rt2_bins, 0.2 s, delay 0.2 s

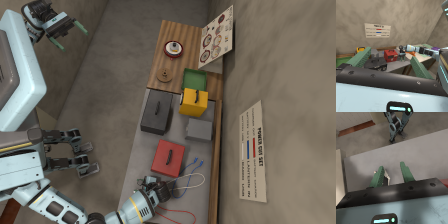R 415 -454 835, -47 36 -81, 60 80 1, 44. L 404 184 1291, 40 -91 -8, -92 -40 -6, 110. Base. Camera 459 -467 1912, 26 30 -92, 90 -43 11

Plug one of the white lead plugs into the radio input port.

0 125 120 129 119 129 148 255 128 128 128 128 128 128 0 128 128 128
